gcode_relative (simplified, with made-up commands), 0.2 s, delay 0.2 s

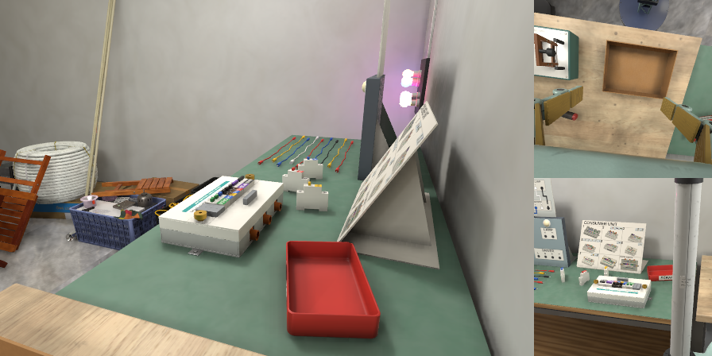R 674 -116 1115, 0 0 -100, 0 100 0, 176. Base. Camera 938 -92 1202, -32 89 -31, 94 34 0

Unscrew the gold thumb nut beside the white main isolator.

G91 G1 X-1.1 Y12.7 Z-0.1 A0.0 B0.0 C0.7 S135.9
M100 (base) 0.4 0.0 0.0
